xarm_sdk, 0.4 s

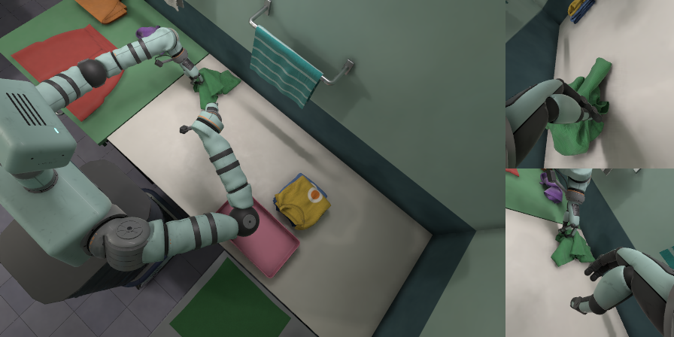R 539 -81 161, 7 5 -100, 81 57 9, 40, tips 12 13 104, 18 65 105, 3 66 105. L 658 148 28, 0 0 -100, -23 97 0, 0, tips 8 -47 102, 17 -34 102, 3 -53 104. Base. Camera 231 -432 1037, 29 13 -95, 66 -75 10
right.set_servo_cartesian([539.0, -80.9, 160.7, 175.1, -0.1, 125.2])
right.set_gripper_position(420)
right.move_thumb(12.4, 13.2, 104.4)
right.move_index(17.6, 65.3, 105.2)
right.move_middle(3.0, 65.8, 105.2)
left.set_servo_cartesian([657.9, 147.8, 27.8, -180.0, 0.3, -166.7])
left.set_gripper_position(0)
left.move_thumb(8.2, -46.7, 101.8)
left.move_index(17.1, -33.6, 102.0)
left.move_middle(2.5, -53.1, 104.3)
base.move(0.0, 0.0, 0.0)

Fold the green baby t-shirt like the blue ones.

right.set_servo_cartesian([538.2, -80.7, 161.0, 175.1, -0.1, 125.2])
right.set_gripper_position(418)
right.move_thumb(12.6, 12.9, 104.4)
right.move_index(17.6, 65.1, 105.1)
right.move_middle(3.0, 65.8, 105.1)
left.set_servo_cartesian([639.1, 148.4, 57.8, -179.9, -0.1, -164.8])
left.move_thumb(18.3, -76.8, 81.8)
left.move_index(14.1, -17.3, 90.9)
left.move_middle(3.6, -42.4, 100.0)
base.move(-0.1, -0.1, 0.0)
